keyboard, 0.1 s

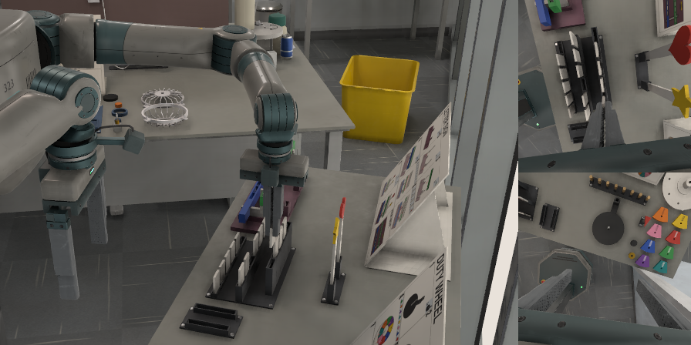R -244 588 840, 0 100 0, -9 0 -100, 128. L 41 761 1214, 0 100 0, 97 0 -25, 4. Base. Camera 921, 1 46 89, 100 -2 0

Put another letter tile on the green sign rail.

L> d1 r8 w20 x4
